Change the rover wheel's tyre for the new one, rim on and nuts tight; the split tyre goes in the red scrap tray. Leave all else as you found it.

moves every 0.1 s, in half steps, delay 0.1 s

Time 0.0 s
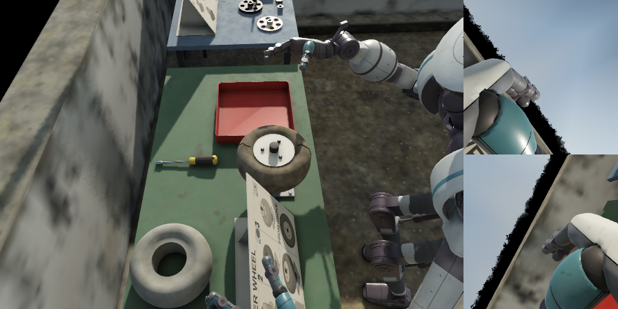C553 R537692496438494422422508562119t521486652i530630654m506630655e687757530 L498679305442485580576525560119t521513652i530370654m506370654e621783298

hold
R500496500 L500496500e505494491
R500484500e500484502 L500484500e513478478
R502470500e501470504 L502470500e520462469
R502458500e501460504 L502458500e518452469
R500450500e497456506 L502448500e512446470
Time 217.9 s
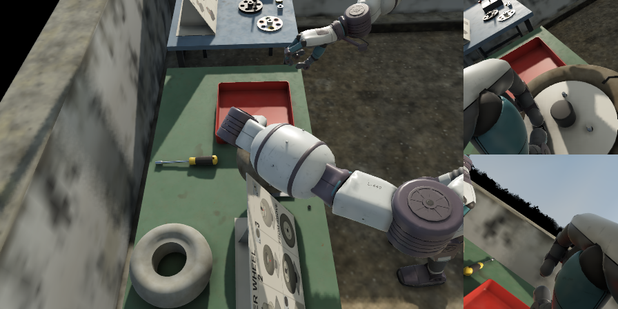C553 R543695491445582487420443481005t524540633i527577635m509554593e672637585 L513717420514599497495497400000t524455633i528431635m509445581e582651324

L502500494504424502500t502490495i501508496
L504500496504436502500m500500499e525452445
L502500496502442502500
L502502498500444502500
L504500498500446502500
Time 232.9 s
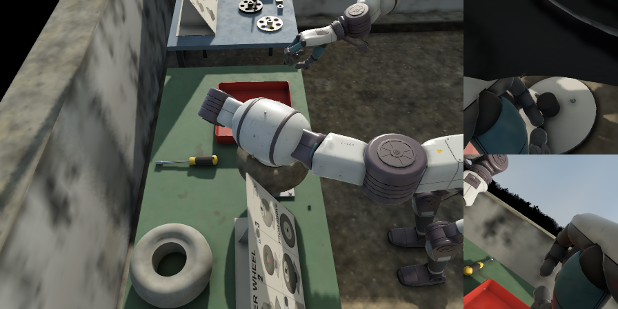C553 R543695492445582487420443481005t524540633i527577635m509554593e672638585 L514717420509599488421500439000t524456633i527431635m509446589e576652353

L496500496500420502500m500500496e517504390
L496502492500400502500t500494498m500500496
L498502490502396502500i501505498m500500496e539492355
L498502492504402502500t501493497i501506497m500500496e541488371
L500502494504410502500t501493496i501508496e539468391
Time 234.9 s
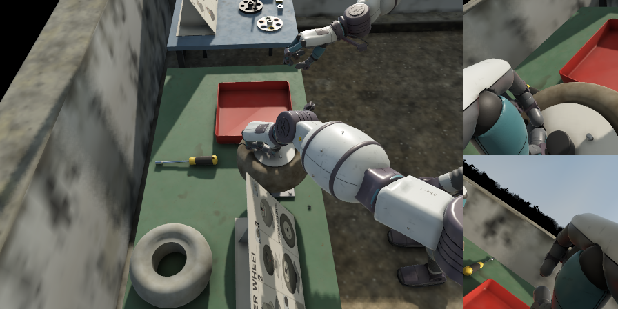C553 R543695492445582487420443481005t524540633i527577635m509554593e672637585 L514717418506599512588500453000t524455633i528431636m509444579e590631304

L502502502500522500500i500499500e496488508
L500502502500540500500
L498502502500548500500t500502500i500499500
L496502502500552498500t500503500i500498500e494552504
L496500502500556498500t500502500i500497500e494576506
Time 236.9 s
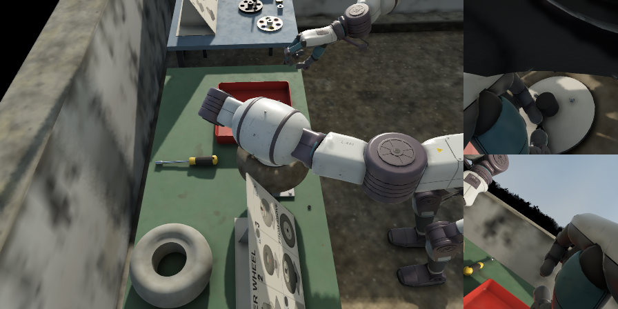C553 R543695491445582487420443481005t524540633i527577635m509554593e672637585 L514717420508599488420500440001t524458633i527426636m509446592e576652353

Lt500497500i500504500
L500500500500498500500t501495500i501505500
Lt501499500i501505500
Lt501501500i501506500
Lt500498499i500502499
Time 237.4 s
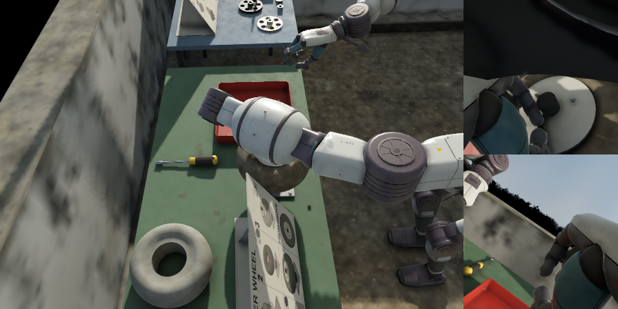C553 R543695492445582487420443481005t524540633i527577635m509554593e672637585 L514717420508599488421499439000t524456634i527430636m509446592e576652353

Lt500495498i500503498m500500498
L500502498500498500500t501493498i501503498m500500497
Lt501494498i501503498m500500496
Lm500500497
L500502500500492500500i500504498m500500497
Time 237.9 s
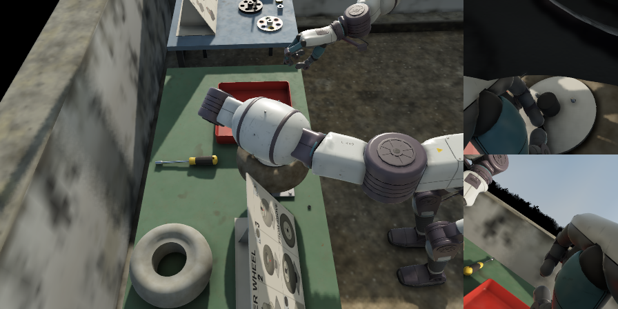C553 R543695492445582487420443481005t524540633i527577635m509554593e672637585 L514717421509599488421499439000t523456634i528431636m509446589e576652353

L498502498500456500500t501494497i500505497m500500497
L498502496500420502500e517508386
L498502492502400502500t501492496i501506497m500500497
L498502490504396502500e539498355
L500500492504402502500e541488371
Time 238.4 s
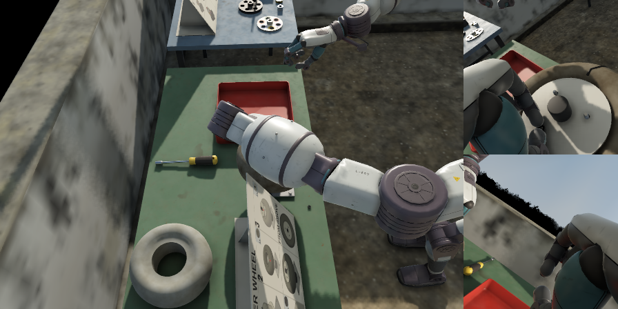C553 R543695491445582487420443481005t524540633i527577635m509554593e672638585 L513717420513599493470497405000t522455633i527431635m509446585e579653334

L502500494504408502500t503491497i501507497m500499498e539468389
L504502494504420502500e534454413
L504502496504432502500t504490496i502508496m500499497
L504502498504440502500
L504502498502442502500t504490495i502509495m500500498e515442472
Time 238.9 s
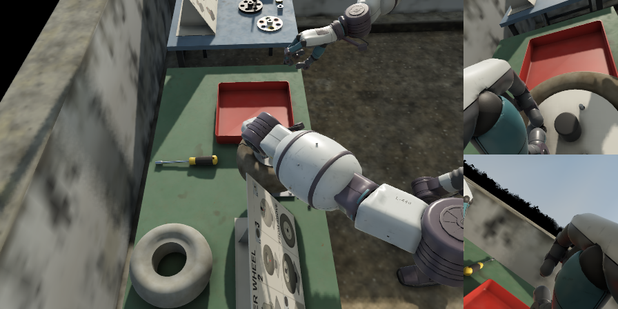C553 R543695492445582487420443481005t524540633i527577635m509554593e672637585 L513717419513599504544498410000t523455634i528431636m509445581e587643309

L506502498500444502500
L506502500502448502500m500500498
L506502500502450500500e506466494
L506504502500450500500e502502496
L506502502498462502500e502518494
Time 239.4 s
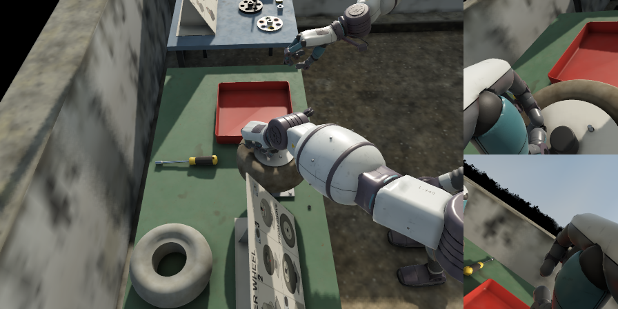C553 R543696492445582487420443481005t524540633i527577635m509554593e672637585 L514717418509599511582499443000t523455634i528431635m509445579e590630304

L504500504
hold
L502498504500500500500
L502496504
L502494504
L502492504
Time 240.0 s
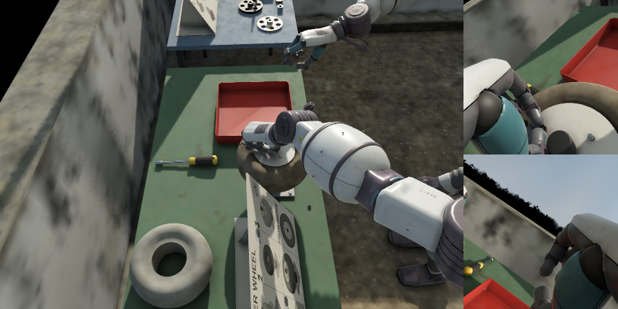C553 R543695491445582487420443481005t524540633i527577635m509554593e672637585 L514716418507599511588499453000t523455634i528431635m509445579e591632304

L502490504
L502488504
L502486504t503489494i501510495
L502486504
Lt500493497i501507496
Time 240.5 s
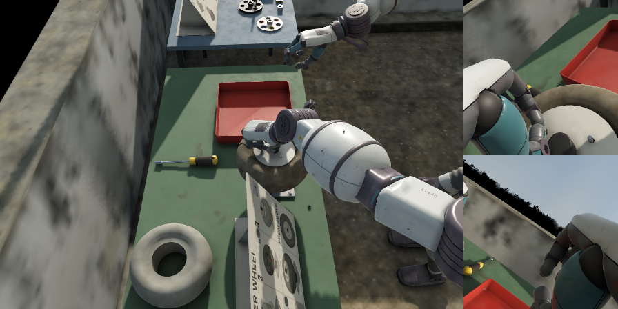C553 R543695492445582487420443481005t524540633i527577635m509554593e672637585 L514714418506599511588500453000t525451632i528435634m509445579e591631303

Lt501493497
hold
Li502508496
hold
hold
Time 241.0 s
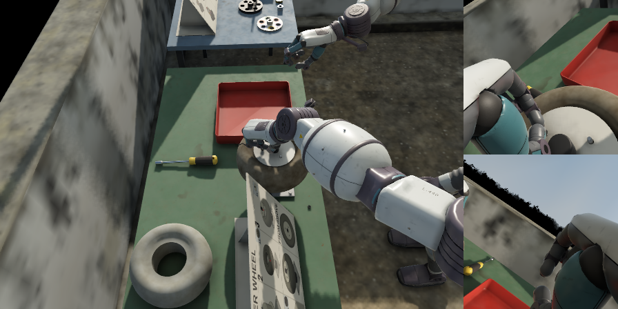C553 R543695492445582487420443481005t524540633i527577635m509554593e672637585 L514714418507599511588500453000t525450632i528435634m509445579e591631303

L500498500t501495497i500504497m500500502
L500496500502502500500t499503500i498495500m500500507
L500496500502518500500t499510501i497488501m500502510e502490498
L500498500500540500500t499511502i498488501m499500508
L496496502500550500500t500508501m499500507
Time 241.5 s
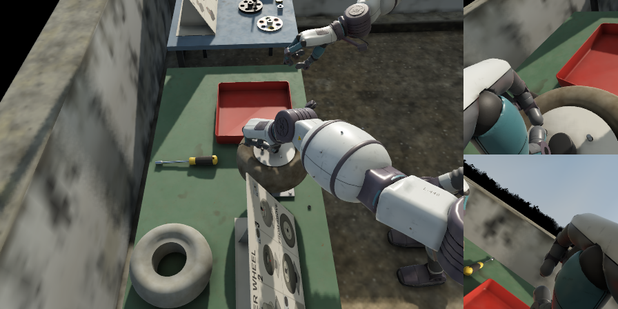C553 R543695492445582487420443481005t524540633i527577635m509554593e672638585 L514713419507599511583500445000t524456632i527428635m509446587e591630303

L496498502502552498500m500500505
L492498502502554498500m500500503e494576506
L490498500500558498500m500500502e490602518
L490498500500560498500e487602534
L490496500502552498500t500499500e487580540
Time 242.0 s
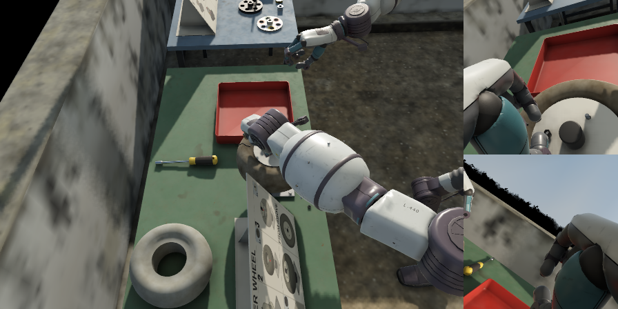C553 R543695492445582487420443481005t524540633i527577635m509554593e672638585 L513712419512599506545500411007t524461633i526422635m508446593e589645305

L496498500502528498500e493542526
hold
hold
hold
hold
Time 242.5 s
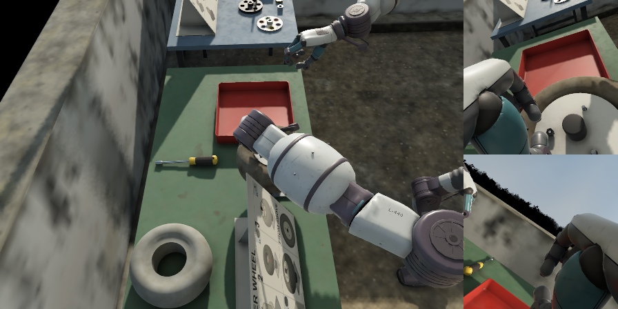C553 R543695492445582487420443481005t524540633i527577635m509554593e672637585 L512712419514599504528500404006t524460633i526422635m508446593e588655311

hold
hold
L500502502500516500500
L502502502500534502500
L504504504500552500500t500498499i500502499m500500499
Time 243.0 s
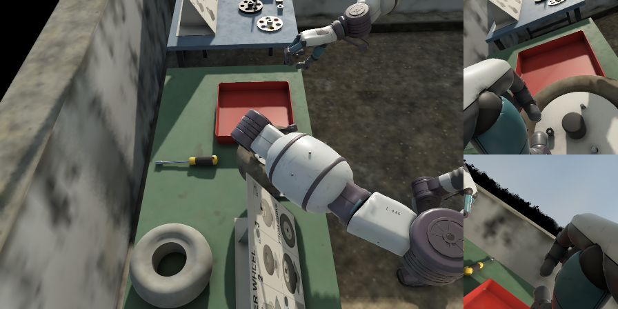C553 R543695492445582487420443481005t524540633i527577635m509554593e672637585 L512712419514599503520500402006t524460633i526422635m508446593e587656312

L504504506498564500500t500499500i500501500m500500499
L506506510498576500500e464498595
L508504510498584498500t500497499i500503499m500500498e465490609
L508502508498580498500t500500501i500500501m500500501e469488609
L506504506498568498500t500499500i500501500m500500501e476488599
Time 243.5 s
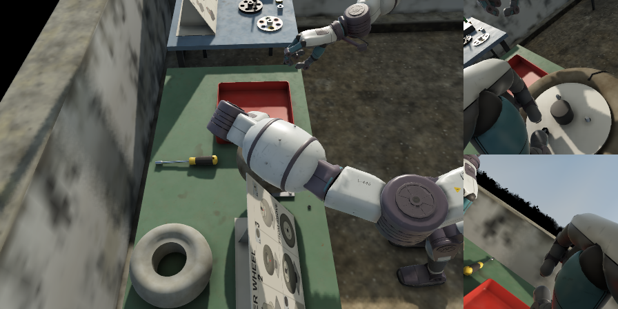C553 R543696492445582487420443481005t524540633i527577635m509554593e672637585 L514713420512599495455501411003t524458632i527425635m508446591e580658332

L504506504498556500500t501496499i501504499m500500499
L504514504496544500500t500501500i500500499m500500501
L502518502496532500500t500497499i500503499m500500499
L500514500496522500500t499501501i499498501m500500501
L500508498i500499501
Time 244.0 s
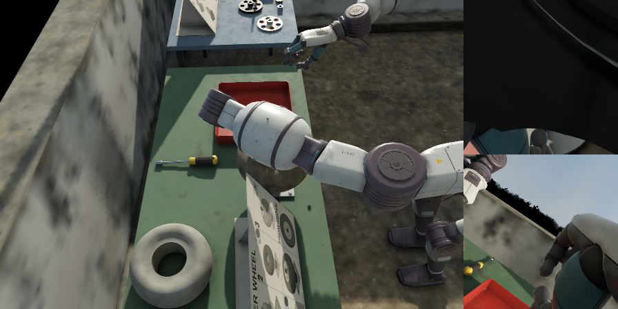C553 R543695492445582487420443481005t524540633i527577635m509554593e672637585 L514716420508599490422500438000t524457632i527426634m508446592e577657351

L502502502
Lt500501501
hold
Li500501500
L500502498i500504500
hold
